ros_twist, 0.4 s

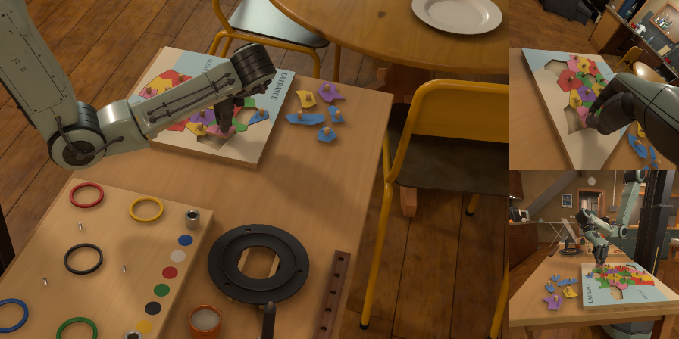R 368 345 52, -2 2 -100, -53 85 2, 0, tips 20 42 148, 22 68 150, 8 54 76, -14 51 67. Base. Camera 715 -782 1019, -17 71 -68, 96 27 4

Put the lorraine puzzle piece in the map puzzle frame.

twist: {linear: {x: 0.001, y: 0.005, z: -0.022}, angular: {x: 0.03, y: 0.00, z: -0.11}}
gripper: {position: 0.000}
thumb: {thumb_x: 0.000, thumb_y: 0.000, thumb_z: 0.000}
index: {index_x: 0.000, index_y: 0.000, index_z: 0.000}
middle: {middle_x: 0.000, middle_y: 0.000, middle_z: 0.000}
ring: {ring_x: 0.000, ring_y: 0.000, ring_z: 0.000}
cmd_vel: {linear: {x: 0.000, y: 0.000}, angular: {z: 0.000}}
